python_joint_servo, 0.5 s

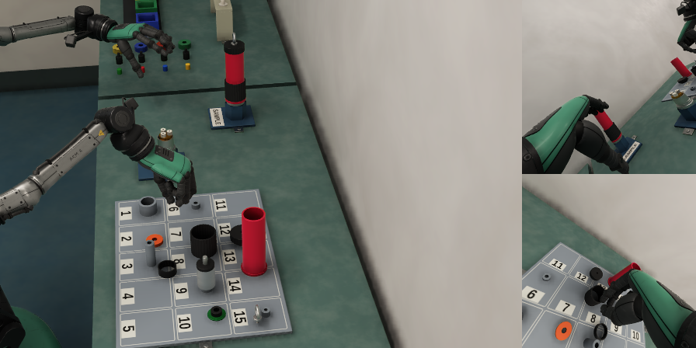R joints -5 42 -2 119 14 -79 49, 432 -358 135, 0 0 -100, 87 -49 0, 0, tips 16 38 124, 24 53 126, 7 54 126, -10 40 66, -21 39 60. L joints 35 18 -7 52 104 -62 -92, 620 166 154, 39 -60 -70, -39 59 -71, 96, tips 15 12 123, 21 -106 124, 4 -106 125, -12 -107 122, -28 -104 102. Torso joints 342. Base. Camera -124 -1665 1184, 41 71 -58, 86 -50 0
right.servo_j([-0.084, 0.727, -0.031, 2.073, 0.252, -1.382, 0.863])
right.gripper.move(0.000)
right.move_thumb(0.016, 0.038, 0.124)
right.move_index(0.024, 0.053, 0.126)
right.move_middle(0.007, 0.054, 0.126)
right.move_ring(-0.010, 0.040, 0.066)
right.move_little(-0.021, 0.039, 0.060)
left.servo_j([0.605, 0.319, -0.126, 0.909, 1.810, -1.082, -1.609])
left.gripper.move(0.096)
left.move_thumb(0.015, 0.012, 0.123)
left.move_index(0.021, -0.106, 0.124)
left.move_middle(0.004, -0.106, 0.125)
left.move_ring(-0.012, -0.107, 0.122)
left.move_little(-0.028, -0.104, 0.102)
torso.move(0.342)
base.move(0.000, 0.000, 0.000)

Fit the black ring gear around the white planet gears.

right.servo_j([-0.272, 0.780, 0.147, 2.093, 0.431, -1.213, 0.735])
right.gripper.move(0.041)
right.move_thumb(0.015, 0.017, 0.124)
right.move_index(0.024, 0.076, 0.126)
right.move_middle(0.007, 0.076, 0.125)
right.move_ring(-0.010, 0.041, 0.066)
left.servo_j([0.603, 0.319, -0.126, 0.914, 1.809, -1.081, -1.607])
